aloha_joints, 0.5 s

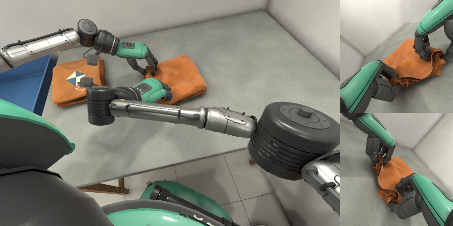R joints 74 -21 -94 83 17 -112 109, 393 224 817, 21 -1 -98, 95 -24 20, 25, tips 16 31 123, 21 70 125, 4 72 125, -13 73 122, -28 76 109. L joints 42 81 -45 99 130 -49 -68, 498 299 819, 8 -26 -96, -48 84 -26, 1, tips 18 -41 123, 22 -58 126, 5 -57 125, -13 -51 122, -27 -52 109. Torso joints 188. Base. Head 24 49. Camera 166 32 1217, 43 27 -86, 40 -91 -8
[0.737, 1.407, -0.778, 1.736, 2.264, -0.860, -1.181, 0.02, 0.018, -0.041, 0.123, 0.022, -0.058, 0.126, 0.005, -0.057, 0.125, -0.013, -0.051, 0.122, -0.027, -0.052, 0.109, 1.298, -0.374, -1.635, 1.456, 0.303, -1.961, 1.895, 0.26, 0.016, 0.031, 0.123, 0.021, 0.070, 0.125, 0.004, 0.072, 0.125, -0.013, 0.073, 0.122, -0.028, 0.076, 0.109, 0.188, 0.000, 0.000, 0.000, 0.422, 0.851]

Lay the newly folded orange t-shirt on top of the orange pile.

[0.737, 1.400, -0.780, 1.731, 2.260, -0.862, -1.182, 0.00, 0.021, -0.078, 0.099, 0.019, -0.033, 0.113, 0.004, -0.044, 0.119, -0.013, -0.051, 0.122, -0.027, -0.052, 0.109, 1.304, -0.359, -1.632, 1.457, 0.301, -1.954, 1.883, 0.51, 0.013, 0.011, 0.125, 0.021, 0.074, 0.125, 0.003, 0.076, 0.126, -0.013, 0.074, 0.122, -0.028, 0.076, 0.109, 0.188, 0.000, 0.000, 0.000, 0.421, 0.851]
